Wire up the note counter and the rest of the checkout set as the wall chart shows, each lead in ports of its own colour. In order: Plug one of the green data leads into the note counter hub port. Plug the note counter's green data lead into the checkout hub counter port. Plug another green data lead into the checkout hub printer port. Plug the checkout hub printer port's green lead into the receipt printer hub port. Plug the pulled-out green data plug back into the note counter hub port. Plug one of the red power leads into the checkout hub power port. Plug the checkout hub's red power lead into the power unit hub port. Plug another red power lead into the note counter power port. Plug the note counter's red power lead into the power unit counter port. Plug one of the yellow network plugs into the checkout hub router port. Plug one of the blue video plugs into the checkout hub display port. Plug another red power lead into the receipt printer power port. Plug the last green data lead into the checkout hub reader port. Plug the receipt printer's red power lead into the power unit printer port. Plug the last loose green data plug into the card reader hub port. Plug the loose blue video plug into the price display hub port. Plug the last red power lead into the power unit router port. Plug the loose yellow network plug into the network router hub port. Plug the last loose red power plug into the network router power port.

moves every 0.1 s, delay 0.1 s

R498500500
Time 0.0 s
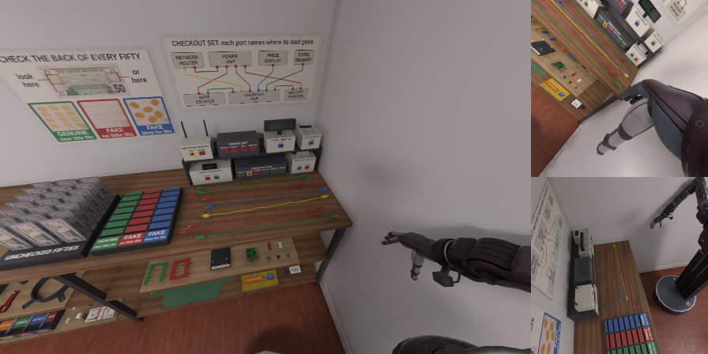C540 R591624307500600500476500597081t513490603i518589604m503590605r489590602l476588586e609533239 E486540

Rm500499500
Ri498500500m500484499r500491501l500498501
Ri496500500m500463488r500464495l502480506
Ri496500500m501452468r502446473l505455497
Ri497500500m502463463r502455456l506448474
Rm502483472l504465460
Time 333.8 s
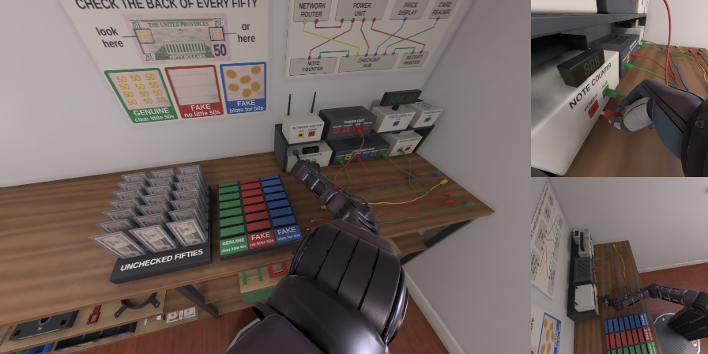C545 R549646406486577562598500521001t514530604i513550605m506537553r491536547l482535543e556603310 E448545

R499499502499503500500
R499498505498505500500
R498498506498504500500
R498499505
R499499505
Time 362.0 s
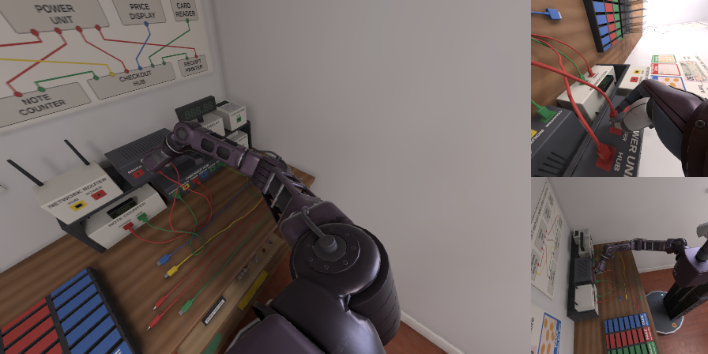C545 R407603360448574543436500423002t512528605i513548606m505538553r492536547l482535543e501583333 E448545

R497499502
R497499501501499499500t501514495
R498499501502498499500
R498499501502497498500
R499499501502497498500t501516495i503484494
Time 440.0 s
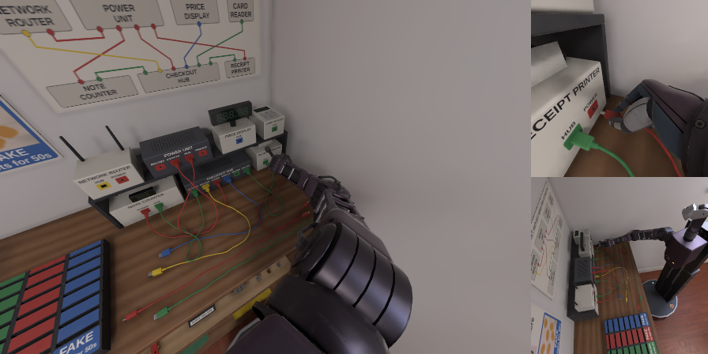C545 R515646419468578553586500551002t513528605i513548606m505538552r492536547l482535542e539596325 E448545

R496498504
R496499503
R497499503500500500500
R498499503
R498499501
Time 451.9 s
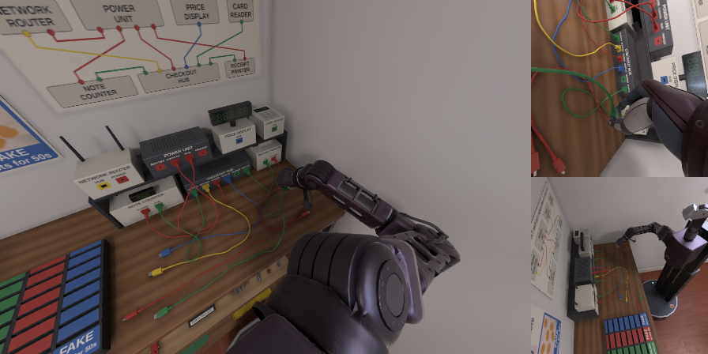C545 R513622358511591540406496535004t513528604i513551605m506538553r492536547l482535543e579592293 E448545

R468507520493484508500
R469511518493484508500
R471513515496484506500
R472515512502485504500
R472516510508486502500
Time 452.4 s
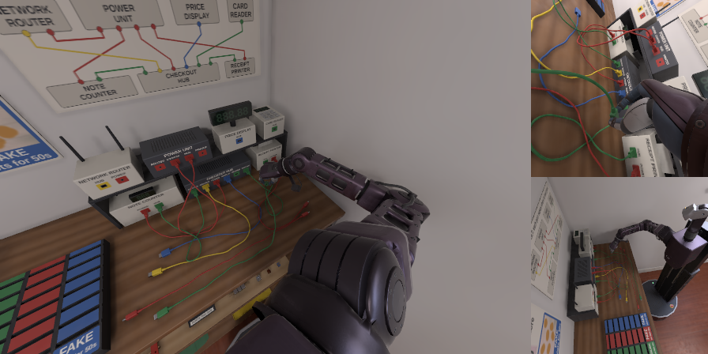C545 R497627367490595530401487507004t513528604i513551606m506538553r492536547l482535543e572587310 E448545

R473517509511486501500
R475518510513486500500
R476519512513487500500
R478519514513487500500
R481518515513486500500
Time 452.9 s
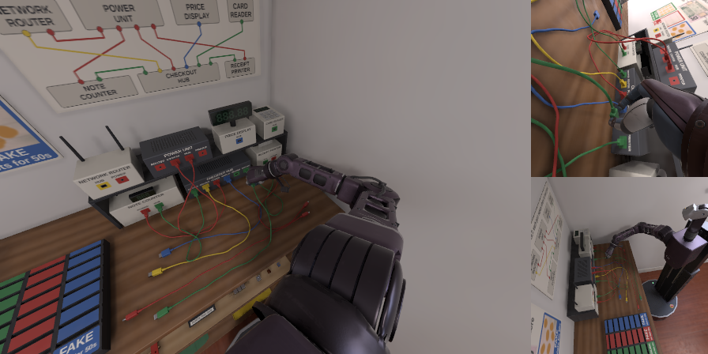C545 R484636373480587545403488480004t513528604i513551606m506538553r492536547l482535543e561592316 E448545

R483516516514486500500
R484514518514487500500
R484513520513487500500
R485511521513486499500
R486508519511488499500
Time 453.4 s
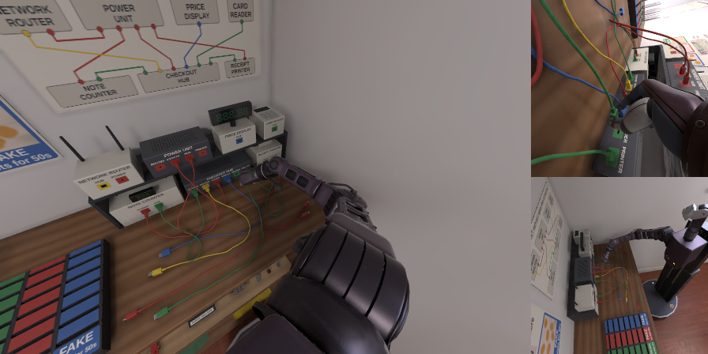C545 R475643384467575557411495455004t513528604i513551606m506538553r492536547l482535543e545601319 E448545

R487506516507494500500
R491504512503498500500
R496501506t502516494i502484494m500500499
R499500501t501510497i501490497
R500499499t502510497i502491497
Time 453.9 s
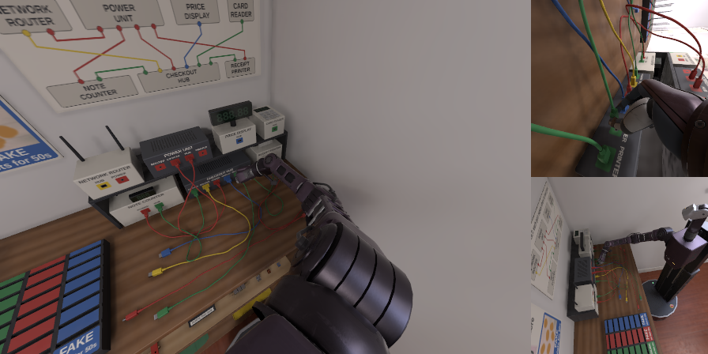C545 R470646391462570560415500447004t513528604i513551606m506538553r492536547l482535543e537602321 E448545

hold
hold
R499498501498501502500
R498497503496502504500
R497498504
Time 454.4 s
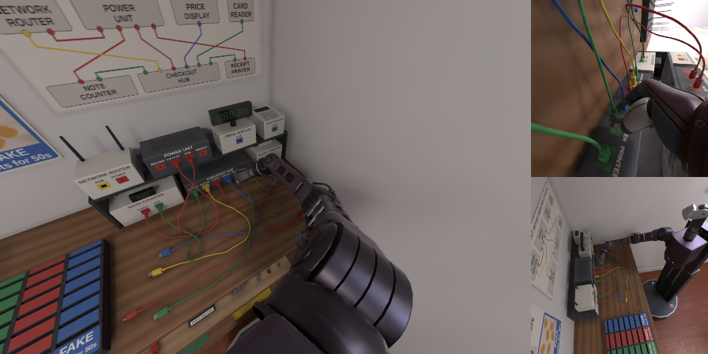C545 R470645391461571559415497448004t513528604i514552606m506538552r492536547l482535543e535602322 E448545

R497498504
R497499504500500501500
R497499503
R497499502501499499500
R499500501502498497500
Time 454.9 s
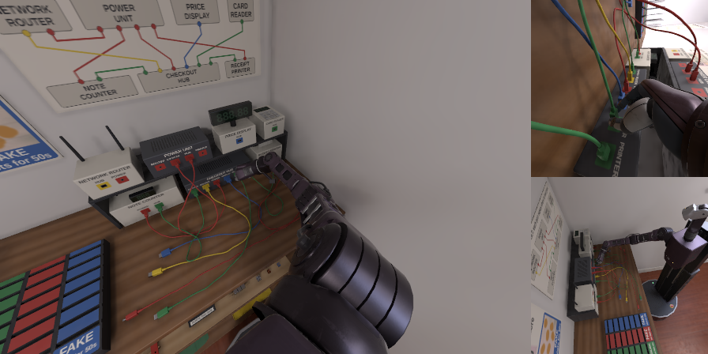C545 R469645394460571558415494448004t514528604i514552606m506538552r492536547l482535543e532601323 E448545

R499499502502497497500
R499499502502496497500t500511497i501488497
R499500502502496497500t500513496i501486496
R499500502502497498500t500515495i502484494
Rt500516494i503481493
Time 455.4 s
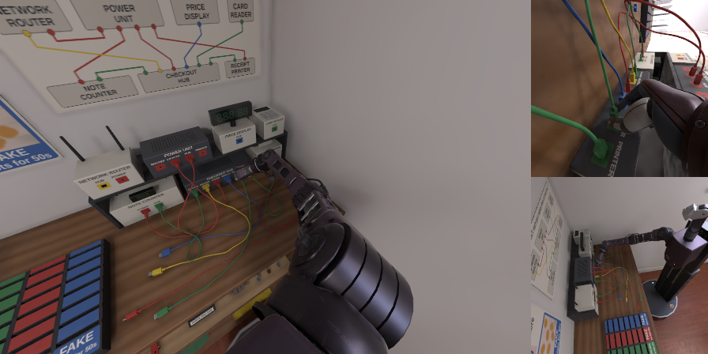C545 R468645395460571558418501443003t514529604i513552606m506538552r492536547l482535543e530600325 E448545

Rt500517493i504479491
Rt500520492i504478491
hold
Rt501523490i505475488m500500501
R499499502t502531484i506468482
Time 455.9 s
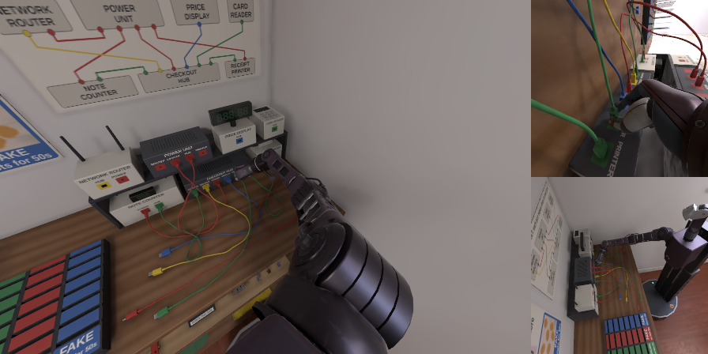C545 R468645395460571558418501442003t514529604i513552606m506538552r492536547l482535543e529600325 E448545

R499499503t503532483i507467481
R499499505i507466481
R499500506
R498500506
R498500507
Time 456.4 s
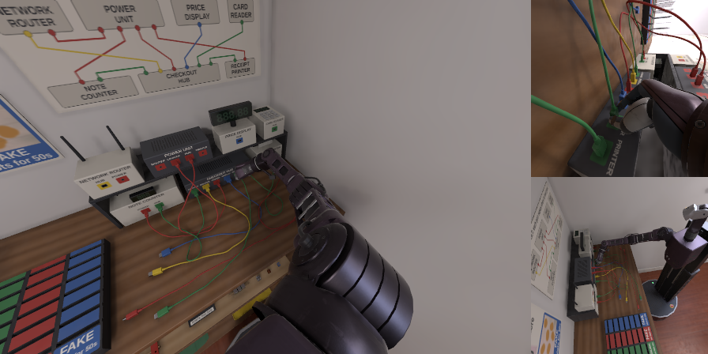C545 R468645396460571558419501442002t514530604i513552606m506538553r492536547l482535543e528599327 E448545

R498500507
R498500507
R498500507t501530484i507465480
hold
hold
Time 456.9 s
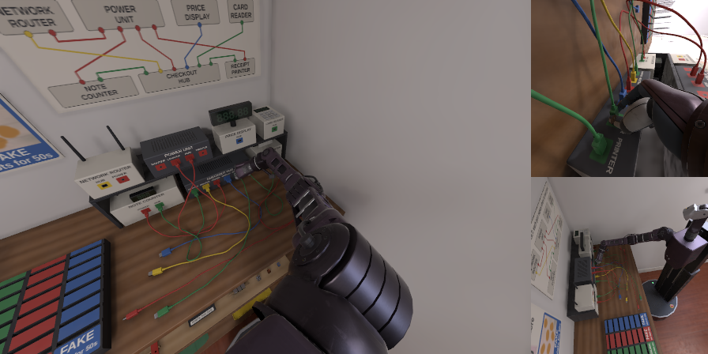C545 R468645397459571558419501442002t515531604i513553606m506538553r492536547l482535543e526598328 E448545

R499500504
Rt500523489i505472486
R500500502t500508497i502490497
R500500499t500499500i500501500
R500500498t500497500i499503500
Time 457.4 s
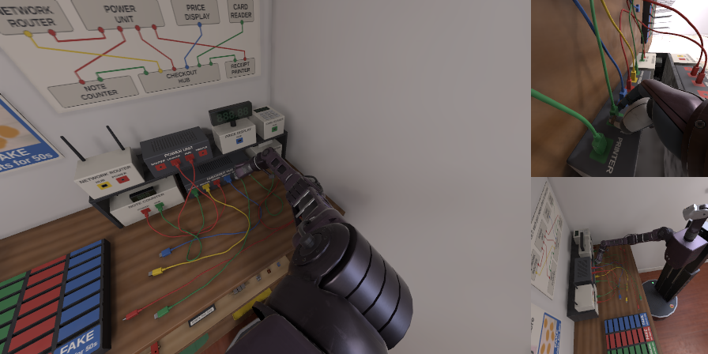C545 R468645397460571558418501442003t515530604i514554606m506538553r492536547l482535543e527599327 E448545

R500499497t500495500i499504499
Rt499491500i499505499m500499504r500498502l500498502
R501497497t499493501i500503499m500499506r500499502l500499502
R505491492t499495501i500501500m500499506r500498505l500498505
R511483485500501499500t499498501i500499500m500500505r500499503l500499503
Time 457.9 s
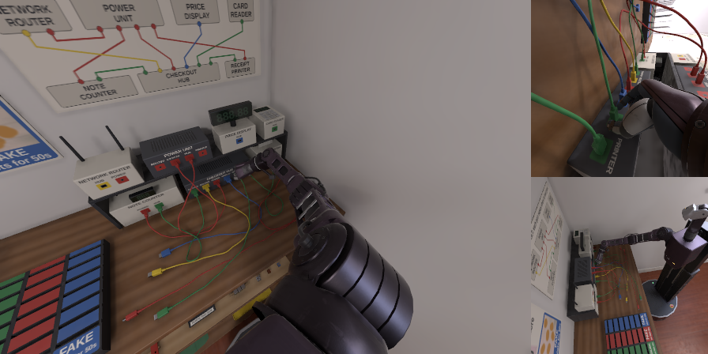C545 R469644395460571558418501443014t514521604i513559605m506537558r492535550l482534545e531599325 E448545

R519476479498504495500t499500500m499500504l500500501
R525472476497506491500m499500502r500500502l501499502
R529473476496508488500i500499500m500500502
R531475478495510487500m500500501e543461501
R530479481495512487500r500500502l500500501e536457502
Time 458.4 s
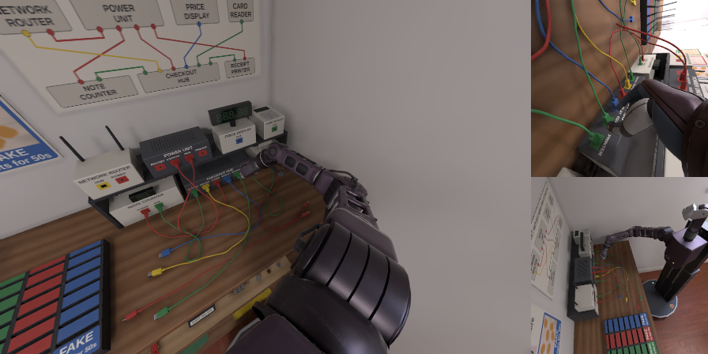C545 R482631384480579558413512453013t513521604i513558605m505536562r492534553l482532549e555588323 E448545

R529483484496513488500
R526486486498515492500r500500502
R523487487501517496500l500500501e523485488
R521489487503517498500
R520490490504516499500
